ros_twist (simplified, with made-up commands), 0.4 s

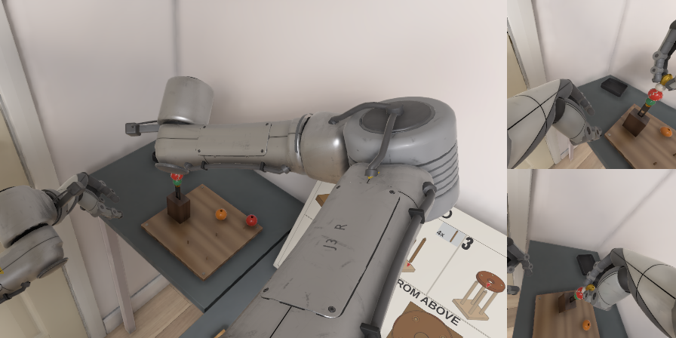R 675 53 184, 0 -1 -100, 84 54 -1, 7, tips 17 39 133, 25 62 135, 7 62 135, -11 44 62. L 585 152 90, 46 -48 -75, -72 -70 0, 15, tips 15 -29 135, 17 -72 135, 7 -47 80, -11 -44 71. Base. Camera 128 -264 737, 72 20 -67, 35 -93 10

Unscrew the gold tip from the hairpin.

right_twist: {linear: {x: 0.003, y: -0.002, z: 0.001}, angular: {x: -0.01, y: 0.00, z: 1.33}}
right_gripper: {position: 0.000}
right_thumb: {thumb_x: 0.000, thumb_y: 0.000, thumb_z: 0.000}
right_index: {index_x: 0.000, index_y: 0.000, index_z: 0.000}
right_middle: {middle_x: 0.000, middle_y: 0.000, middle_z: 0.000}
right_ring: {ring_x: 0.000, ring_y: 0.003, ring_z: -0.001}
left_twist: {linear: {x: 0.000, y: 0.000, z: 0.000}, angular: {x: 0.00, y: 0.00, z: 0.00}}
left_gripper: {position: 0.015}
left_thumb: {thumb_x: 0.000, thumb_y: 0.000, thumb_z: 0.000}
left_index: {index_x: 0.000, index_y: 0.000, index_z: 0.000}
left_middle: {middle_x: 0.000, middle_y: 0.000, middle_z: 0.000}
left_ring: {ring_x: 0.000, ring_y: 0.000, ring_z: 0.000}
cmd_vel: {linear: {x: 0.000, y: 0.000}, angular: {z: 0.000}}
